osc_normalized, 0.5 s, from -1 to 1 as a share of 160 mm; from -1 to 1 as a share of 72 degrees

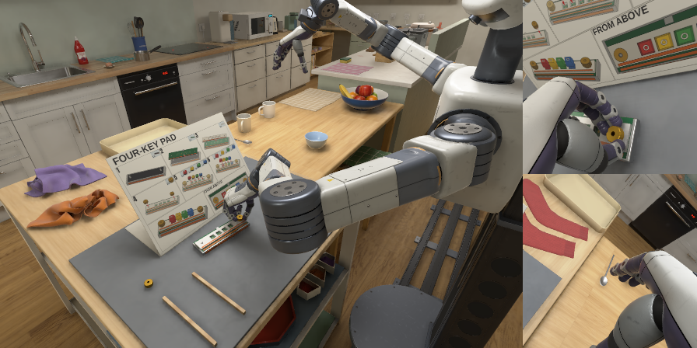R 616 -108 401, 0 0 -100, 100 0 0, 96, tips 15 -12 123, 21 106 124, 4 106 125, -13 107 122, -28 104 102. L 557 291 45, 0 0 -100, -90 -43 0, 12, tips 16 -34 124, 24 -62 125, 5 -61 125, -10 -40 63, -21 -39 57. Base. Camera 99 828 633, 49 -70 -53, -83 -56 -3

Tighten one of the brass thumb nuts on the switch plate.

[0.000, 0.000, 0.000, 0.000, 0.000, 0.000, -1.00, 0.000, 0.000, 0.000, 0.000, 0.000, 0.000, 0.000, 0.000, 0.000, 0.000, 0.000, 0.000, 0.000, 0.000, 0.000, -0.003, 0.007, -0.002, 0.000, 0.003, -0.596, 1.00, 0.001, -0.041, -0.015, -0.009, 0.032, -0.010, -0.001, 0.014, -0.004, 0.001, -0.002, -0.025, -0.003, -0.001, -0.015, 0.000, 0.000, 0.000]
